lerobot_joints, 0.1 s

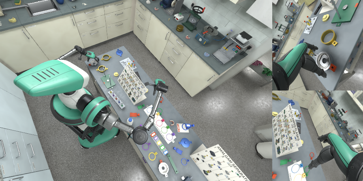R joints 41 82 -16 102 93 -76 -7, 466 -401 332, 0 0 -100, 92 39 0, 96, tips 15 -12 123, 21 106 124, 4 106 125, -13 107 122, -28 104 102. L joints 11 56 -8 93 79 -62 -52, 480 371 61, 11 9 -99, -63 78 0, 96, tips 15 10 124, 23 -102 125, 6 -104 125, -10 -40 66, -21 -39 59. Torso joints 331. Base. Camera -76 -483 1214, 42 19 -88, 58 -81 10
{"right_j1.pos": 41.4, "right_j2.pos": 81.9, "right_j3.pos": -16.4, "right_j4.pos": 102.3, "right_j5.pos": 92.8, "right_j6.pos": -76.5, "right_j7.pos": -7.0, "right_grip.pos": 100, "right_thumb_x.pos": 15.0, "right_thumb_y.pos": -12.1, "right_thumb_z.pos": 123.1, "right_index_x.pos": 21.1, "right_index_y.pos": 105.7, "right_index_z.pos": 124.2, "right_middle_x.pos": 4.0, "right_middle_y.pos": 106.4, "right_middle_z.pos": 125.3, "right_ring_x.pos": -12.5, "right_ring_y.pos": 106.7, "right_ring_z.pos": 121.6, "right_little_x.pos": -28.1, "right_little_y.pos": 104.4, "right_little_z.pos": 102.2, "left_j1.pos": 10.9, "left_j2.pos": 55.8, "left_j3.pos": -8.3, "left_j4.pos": 93.0, "left_j5.pos": 78.7, "left_j6.pos": -62.2, "left_j7.pos": -51.8, "left_grip.pos": 100, "left_thumb_x.pos": 15.2, "left_thumb_y.pos": 9.6, "left_thumb_z.pos": 123.8, "left_index_x.pos": 23.2, "left_index_y.pos": -102.4, "left_index_z.pos": 125.4, "left_middle_x.pos": 6.1, "left_middle_y.pos": -103.6, "left_middle_z.pos": 125.3, "left_ring_x.pos": -10.2, "left_ring_y.pos": -39.7, "left_ring_z.pos": 66.1, "left_little_x.pos": -21.1, "left_little_y.pos": -39.3, "left_little_z.pos": 59.3, "t1.pos": 330.8, "forward.pos": 0.0, "left.pos": 0.0, "turn_left.pos": 0.0}

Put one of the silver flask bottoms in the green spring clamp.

{"right_j1.pos": 41.4, "right_j2.pos": 81.9, "right_j3.pos": -16.4, "right_j4.pos": 102.3, "right_j5.pos": 92.7, "right_j6.pos": -76.5, "right_j7.pos": -7.0, "right_grip.pos": 100, "right_thumb_x.pos": 14.9, "right_thumb_y.pos": -12.0, "right_thumb_z.pos": 123.1, "right_index_x.pos": 21.1, "right_index_y.pos": 105.6, "right_index_z.pos": 124.3, "right_middle_x.pos": 3.9, "right_middle_y.pos": 106.3, "right_middle_z.pos": 125.3, "right_ring_x.pos": -12.6, "right_ring_y.pos": 106.7, "right_ring_z.pos": 121.6, "right_little_x.pos": -28.1, "right_little_y.pos": 104.3, "right_little_z.pos": 102.2, "left_j1.pos": 10.9, "left_j2.pos": 55.1, "left_j3.pos": -8.5, "left_j4.pos": 91.7, "left_j5.pos": 79.2, "left_j6.pos": -61.8, "left_j7.pos": -53.7, "left_grip.pos": 100, "left_thumb_x.pos": 15.1, "left_thumb_y.pos": 9.7, "left_thumb_z.pos": 124.2, "left_index_x.pos": 23.2, "left_index_y.pos": -103.3, "left_index_z.pos": 125.4, "left_middle_x.pos": 6.1, "left_middle_y.pos": -103.2, "left_middle_z.pos": 125.3, "left_ring_x.pos": -10.3, "left_ring_y.pos": -39.8, "left_ring_z.pos": 66.0, "left_little_x.pos": -20.7, "left_little_y.pos": -39.3, "left_little_z.pos": 59.1, "t1.pos": 330.7, "forward.pos": 0.0, "left.pos": -0.1, "turn_left.pos": 0.0}
